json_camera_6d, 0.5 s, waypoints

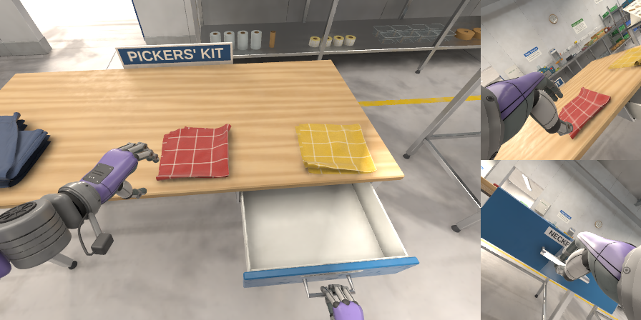R 228 351 596, -6 -12 99, -6 -99 -13, 0, tips 16 46 122, 22 53 125, 4 49 123, -13 52 122. L -208 33 506, 16 16 98, -27 96 -11, 59, tips 15 -10 124, 21 -84 125, 4 -84 125, -13 -84 122. Base. Head -5 52. Camera 1381, 0 -61 -79
{"right": {"position": [0.228, 0.351, 0.596], "rotation": [-0.996, 0.070, -0.051, -0.063, -0.990, -0.126], "gripper": 0.000, "thumb": [0.016, 0.046, 0.122], "index": [0.022, 0.053, 0.125], "middle": [0.004, 0.049, 0.123], "ring": [-0.013, 0.052, 0.122]}, "left": {"position": [-0.208, 0.033, 0.506], "rotation": [0.950, 0.245, -0.193, -0.269, 0.957, -0.110], "gripper": 0.059, "thumb": [0.015, -0.010, 0.124], "index": [0.021, -0.084, 0.125], "middle": [0.004, -0.084, 0.125], "ring": [-0.013, -0.084, 0.122]}, "base": [0.000, 0.000, 0.000], "head": [-0.086, 0.908]}

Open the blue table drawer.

{"right": {"position": [0.230, 0.366, 0.582], "rotation": [-0.996, 0.068, -0.049, -0.062, -0.990, -0.126], "gripper": 0.000, "thumb": [0.021, 0.076, 0.103], "index": [0.019, 0.031, 0.114], "middle": [0.005, 0.043, 0.120], "ring": [-0.012, 0.046, 0.119]}, "left": {"position": [-0.208, 0.033, 0.504], "rotation": [0.950, 0.246, -0.193, -0.269, 0.957, -0.109], "gripper": 0.060, "thumb": [0.015, -0.009, 0.124], "index": [0.021, -0.084, 0.125], "middle": [0.004, -0.084, 0.125], "ring": [-0.013, -0.084, 0.122]}, "base": [0.000, 0.000, 0.000], "head": [-0.089, 0.906]}
